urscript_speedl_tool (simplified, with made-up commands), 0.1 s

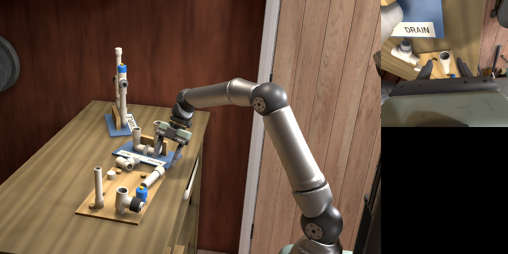R -61 717 1341, -33 88 -35, 89 17 -42, 61. Base. Camera 783, 2 40 92, 100 -4 0

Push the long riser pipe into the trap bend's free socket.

speedl(in_tool([0.003, 0.000, 0.027, 0.00, 0.00, 0.00]), a=5)
rq_move(114)
set_base([0.000, 0.000, 0.00])
